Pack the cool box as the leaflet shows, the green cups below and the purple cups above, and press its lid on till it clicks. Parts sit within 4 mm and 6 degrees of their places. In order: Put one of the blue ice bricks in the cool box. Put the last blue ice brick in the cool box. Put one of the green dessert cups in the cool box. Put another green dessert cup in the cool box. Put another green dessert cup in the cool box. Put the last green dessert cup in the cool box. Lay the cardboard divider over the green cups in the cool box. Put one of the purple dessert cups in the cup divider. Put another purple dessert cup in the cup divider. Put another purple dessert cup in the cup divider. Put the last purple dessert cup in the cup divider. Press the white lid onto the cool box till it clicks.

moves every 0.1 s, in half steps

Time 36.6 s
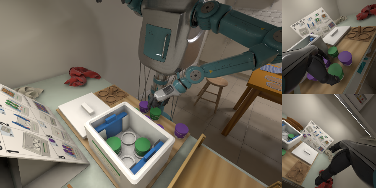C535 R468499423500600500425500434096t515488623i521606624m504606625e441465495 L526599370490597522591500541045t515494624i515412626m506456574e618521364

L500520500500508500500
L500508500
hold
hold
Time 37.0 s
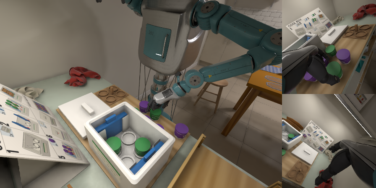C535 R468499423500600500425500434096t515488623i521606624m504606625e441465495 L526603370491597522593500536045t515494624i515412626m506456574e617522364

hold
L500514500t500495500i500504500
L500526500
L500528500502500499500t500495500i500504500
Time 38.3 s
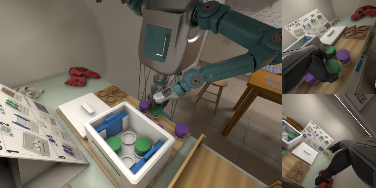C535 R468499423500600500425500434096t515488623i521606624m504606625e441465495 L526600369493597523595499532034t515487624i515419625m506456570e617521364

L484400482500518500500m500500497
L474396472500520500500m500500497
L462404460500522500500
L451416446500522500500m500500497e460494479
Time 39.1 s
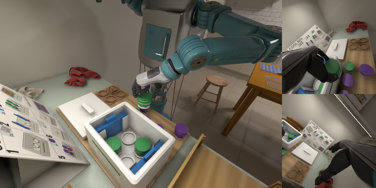C535 R468499423500600500425500434096t515488623i521606624m504606625e441465495 L508569349500597524600499503034t515486624i515419625m506456564e601518356

L429482422498518501500m500499499
L436498430498518501500
L458514453500514500500e422504498
L479522475498508501500e458504501
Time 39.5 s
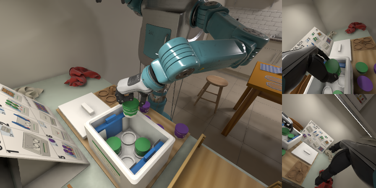C535 R468499423500600500425500434096t515488623i521606624m504606625e441465495 L495568335503597525599500490034t515486624i515419625m506455563e580520354

L494518489
hold
hold
hold
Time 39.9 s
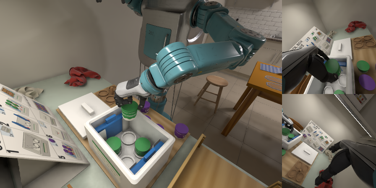C535 R468499423500600500425500434096t515488623i521606624m504606625e441465495 L495570334502597524599500489034t515486624i515419625m506455563e578521354

L502516499
L502534499502498499500
L502562499
L499584498
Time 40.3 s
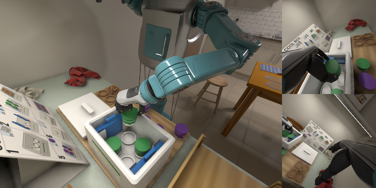C535 R468499423500600500425500434096t515488623i521606624m504606625e441465495 L495579334502597525599500490034t515486624i515419625m506455563e577524355

L500600500
L500600500
L502586499
L500568500
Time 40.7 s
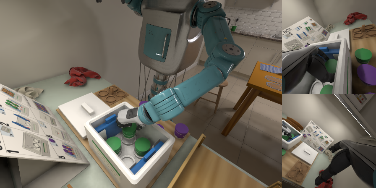C535 R468499423500600500425500434096t515488623i521606624m504606625e441465495 L495598334502597525599500490034t515486624i515419625m506455563e572533358

L500546500
L500528500
L499512498e492498501
L500504500e497496497
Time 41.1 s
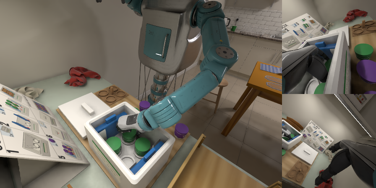C535 R468499423500600500425500434096t515488623i521606624m504606625e441465495 L495604334502597525599500490034t515486624i515419625m506455563e569536360

hold
hold
hold
L500502500t500493500i500507500
Lt500501500i500501500
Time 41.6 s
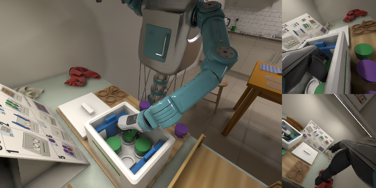C535 R468499423500600500425500434096t515488623i521606624m504606625e441465495 L495604334502597525599500490034t515487624i515419625m506455563e570536359

Li500499500
Lt500501500i500498500
Lt500502500i500498500
Lt500503500i500497500
Lt500506500i500495500m500501504
Lm500502507
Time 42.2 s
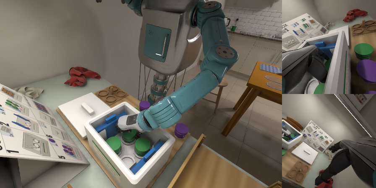C535 R468499423500600500425500434096t515488623i521606624m504606625e441465495 L495604334502597525599500490043t515493624i515413625m506456565e570536359

L500488500t500503500m500502507
L500472500m500500506
L500448500m500499505
L500426500
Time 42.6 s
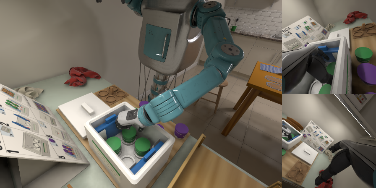C535 R468499423500600500425500434096t515488623i521606624m504606625e441465495 L495599334502597524599500490045t515495624i515412625m506457572e572534358

L500412500
L499406503497500499500
L500404515487494498500e545446483
L504410532477488499500
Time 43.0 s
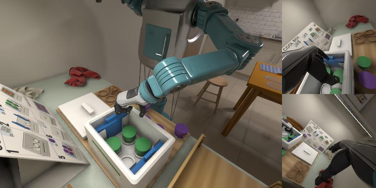C535 R468499423500600500425500434096t515488623i521606624m504606625e441465495 L495577335503598518600498493045t515495624i515412625m506456574e579525355

L510438564470484499500
L511472593468484500500
L511500608469484502500
L510518610469484502500
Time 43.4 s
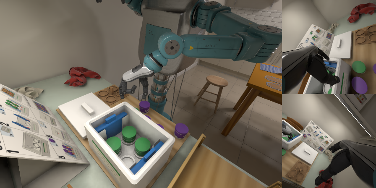C535 R468499423500600500425500434096t515488623i521606624m504606625e441465495 L497572353502600495600498505045t515495624i515412625m506456574e592518354

L509536602468482500500
L507552588471484501500
L503576556480488502500
L501594523488492502500
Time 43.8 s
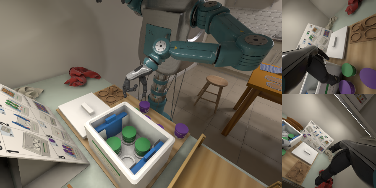C535 R468499423500600500425500434096t515488623i521606624m504606625e441465495 L498585368504597477599500516045t515495624i515412625m506456574e589525355

L501598504
L500588500e493536511
L500564500e492522507
L500542500
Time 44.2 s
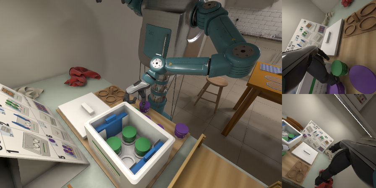C535 R468499423500600500425500434096t515488623i521606624m504606625e441465495 L498601368504597476599500517045t515495624i515412625m506456574e586533358

L500520500
hold
hold
hold
L499514498t500495500i500505500
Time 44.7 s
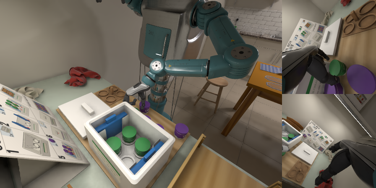C535 R468499423500600500425500434096t515488623i521606624m504606625e441465495 L498603368504597476599500517045t515495624i515412625m506456574e586534358

L499526498
L500528500i500505500
L500520500t500496500i500505500
L500510500t500496500i500505500
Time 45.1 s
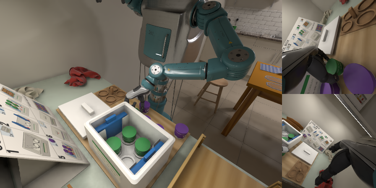C535 R468499423500600500425500434096t515488623i521606624m504606625e441465495 L498608368504597476599500516037t515489624i515418625m506456574e585537359

L500504500t500496500i501500500
Lt500499500i500503500
L500498500t501494500i501508500m500500498
L500486500t501489499i501514499m500500497
L499468498t501487499m500500497
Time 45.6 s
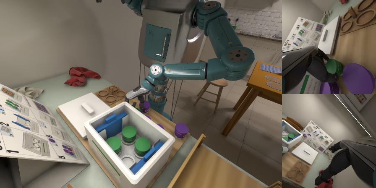C535 R468499423500600500425500434096t515488623i521606624m504606625e441465495 L498607368504597476599500517035t515488624i515421626m506456572e586537359

L499438498t501485498i501514498m500500497
L500412500m500500497
L498394501500504500500m500500497
L499386496500506500500m500500497e509442482
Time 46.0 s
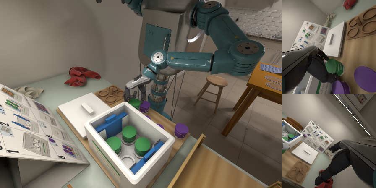C535 R468499423500600500425500434096t515488623i521606624m504606625e441465495 L498591368504597476599500516034t516487624i515421626m506456568e588530357

L500386485500508500500e510440486
L499390471499510498500t500486499m500500497e515442489
L496404447499510498500e518448492
L495422424500510500500
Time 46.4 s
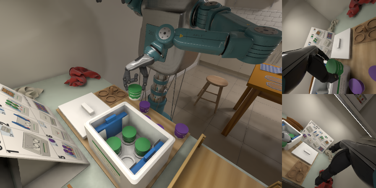C535 R468499423500600500425500434096t515488623i521606624m504606625e441465495 L498568362502597475600500509034t515488624i515421626m506456565e591518354

L492446404500512500500m500499498
L492468391500512500500
L493488385500510500500
L493500385500510500500
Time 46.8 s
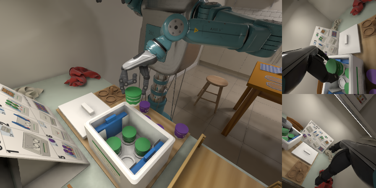C535 R468499423500600500425500434096t515488623i521606624m504606625e441465495 L497561340500597476600500501034t515488624i515421626m506455563e592513354

L493510385500512500500
L493516387498512501500
L493524393498510501500
L494532408498508501500
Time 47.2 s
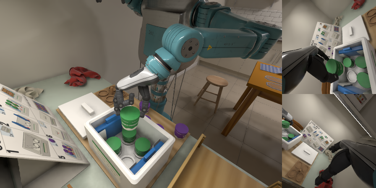C535 R468499423500600500425500434096t515488623i521606624m504606625e441465495 L496563319499597476600500494034t515488624i515421626m506455563e585515353

L495534439498506501500
L498532469497504499500
L501518489
L501508497
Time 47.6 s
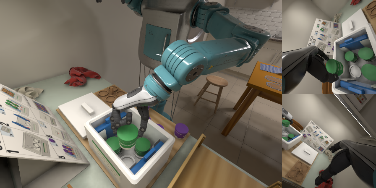C535 R468499423500600500425500434096t515488623i521606624m504606625e441465495 L495570308498597476599500490034t515488624i515421626m506455563e579518353

hold
hold
L500498500500502500500
hold
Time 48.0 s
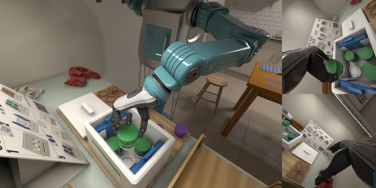C535 R468499423500600500425500434096t515488623i521606624m504606625e441465495 L495570308498597476599500489034t515488624i515421626m506455563e579519353

hold
hold
L498516501
L498534501
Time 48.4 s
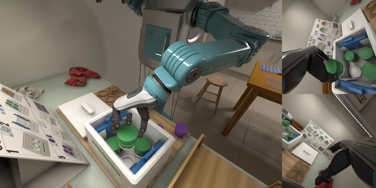C535 R468499423500600500425500434096t515488623i521606624m504606625e441465495 L495571308497597476599500489034t515488624i515421626m506455563e579519354

L500562500e490520503
L499584498e485530507
L500598500e480542511
L500600500e478548516
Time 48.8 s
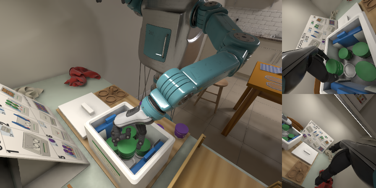C535 R468499423500600500425500434096t515488623i521606624m504606625e441465495 L495584308498597476599500489034t515488624i515421626m506455563e576525355

L500586500e476542516
L500568500e477534514
L500546500e484522509
L502530499
